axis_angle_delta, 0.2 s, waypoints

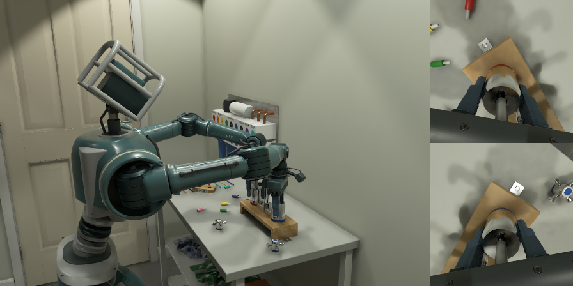R 555 -69 890, 1 -1 -100, -70 -71 0, 48. L 552 91 890, 0 0 -100, 71 -70 1, 49. Base. Camera -79 -1156 1444, 34 91 -24, 93 -35 -3

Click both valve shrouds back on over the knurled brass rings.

right position: 0.0 0.0 0.3; rotation: 0.13 0.99 -0.01 0.7; gripper: 5.9
left position: 0.0 0.1 0.3; rotation: -0.62 0.78 0.00 0.5; gripper: 5.9
base: 0.0 0.0 0.0
